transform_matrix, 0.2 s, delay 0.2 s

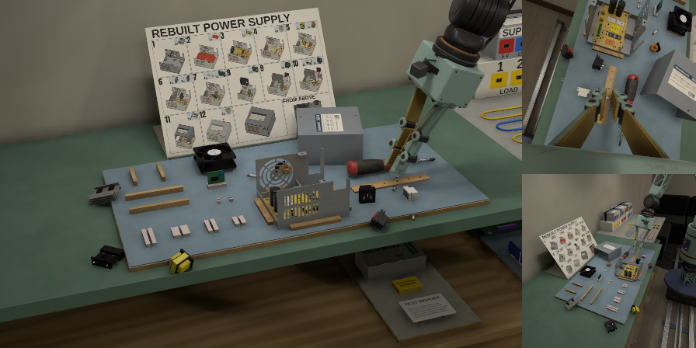R 706 368 67, 28 29 -92, 92 -35 16, 14. Base. Camera -223 1558 816, 67 -59 -46, -67 -74 -3
matrix: 0.278 0.920 0.275 0.706 0.889 -0.355 0.288 0.368 0.363 0.165 -0.917 0.067; gripper: 0.014
base: 0.000 0.000 0.000

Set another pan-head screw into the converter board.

matrix: 0.205 0.941 0.270 0.706 0.891 -0.294 0.347 0.370 0.406 0.170 -0.898 0.066
